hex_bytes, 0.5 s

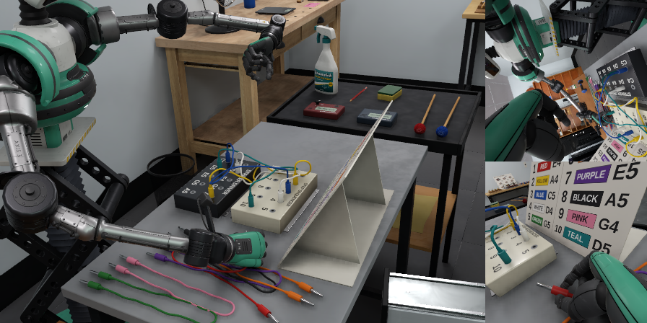R -38 737 987, -6 68 73, 100 0 8, 2, tips 16 35 124, 16 58 126, 7 46 63, -10 43 56, -22 42 50. L 25 476 1451, 24 43 -87, 96 1 27, 8, tips 15 -30 124, 15 -63 125, 6 -43 74, -10 -40 66, -22 -39 59. Base. Camera 1550, -3 46 89, 100 7 0

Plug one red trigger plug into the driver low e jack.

82D8097EB800800800FFF800800800800800800800800800800800800800800800800800800800800800E94800800800800800800800800800800800800800800800800800800
